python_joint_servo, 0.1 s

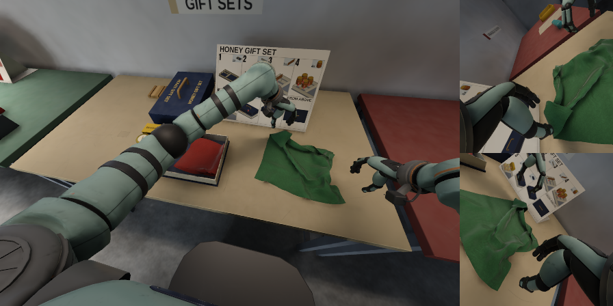R joints 18 60 -1 136 84 -103 64, 426 -283 101, -1 -1 -100, 97 23 -1, 44, tips 12 11 105, 18 67 105, 4 67 105. L joints 76 18 -38 70 87 -87 13, 593 -58 117, 0 0 -100, -44 90 0, 45, tips 13 -11 105, 17 -68 105, 3 -68 105. Torso joints 201. Base. Camera 164 17 511, 56 16 -82, 22 -97 -4
right.servo_j([0.318, 1.045, -0.018, 2.366, 1.466, -1.799, 1.110])
right.gripper.move(0.044)
right.move_thumb(0.012, 0.011, 0.105)
right.move_index(0.018, 0.067, 0.105)
right.move_middle(0.004, 0.067, 0.105)
left.servo_j([1.320, 0.307, -0.664, 1.221, 1.522, -1.513, 0.230])
left.gripper.move(0.045)
left.move_thumb(0.013, -0.011, 0.105)
left.move_index(0.017, -0.068, 0.105)
left.move_middle(0.003, -0.068, 0.105)
torso.move(0.201)
base.move(0.000, 0.000, 0.000)

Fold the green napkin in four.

right.servo_j([0.324, 1.026, -0.021, 2.372, 1.462, -1.794, 1.103])
right.move_thumb(0.013, 0.010, 0.104)
right.move_middle(0.004, 0.068, 0.105)
left.servo_j([1.320, 0.307, -0.664, 1.222, 1.522, -1.513, 0.231])
left.move_thumb(0.013, -0.011, 0.104)
left.move_index(0.018, -0.068, 0.105)
left.move_middle(0.004, -0.068, 0.105)
